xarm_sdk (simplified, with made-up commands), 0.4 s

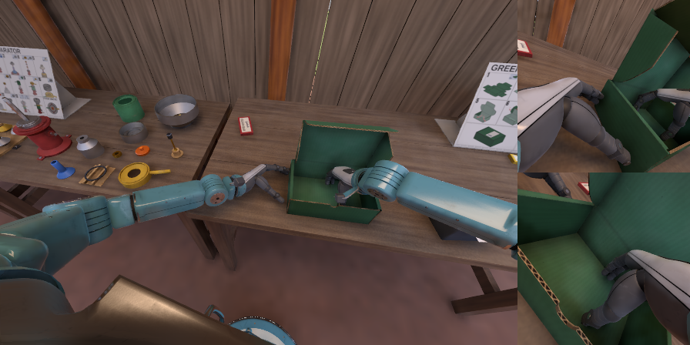R 571 -78 804, 0 0 -100, 90 44 0, 78, tips 15 0 124, 21 93 125, 4 94 125. L 536 82 821, 13 -92 -37, -99 -14 0, 96, tips 15 13 123, 21 -106 124, 4 -106 126. Base. Head 20 50. Camera 150 26 1333, 61 22 -77, 34 -94 0
right.set_servo_cartesian([570.7, -78.0, 803.7, -179.8, 0.0, 116.1])
right.set_gripper_position(694)
right.move_thumb(15.3, 0.1, 124.4)
right.move_index(21.4, 93.2, 125.0)
right.move_middle(4.1, 93.8, 125.2)
left.set_servo_cartesian([536.1, 81.8, 820.8, 179.4, -68.3, -81.6])
left.set_gripper_position(850)
left.move_thumb(15.1, 12.6, 122.9)
left.move_index(21.1, -106.2, 124.0)
left.move_middle(4.3, -106.3, 125.6)
base.move(0.0, 0.0, 0.0)
head.move(19.9, 49.9)

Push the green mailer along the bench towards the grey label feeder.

right.set_servo_cartesian([622.4, -138.3, 804.0, -179.9, 0.0, 116.5])
right.move_thumb(15.3, 0.5, 124.4)
right.move_middle(4.1, 93.9, 124.9)
left.set_servo_cartesian([585.7, 21.2, 820.5, 179.4, -68.2, -81.1])
left.move_thumb(14.9, 11.9, 122.8)
left.move_index(21.4, -105.7, 123.8)
left.move_middle(4.0, -105.9, 125.3)
base.move(0.0, -0.1, 0.0)
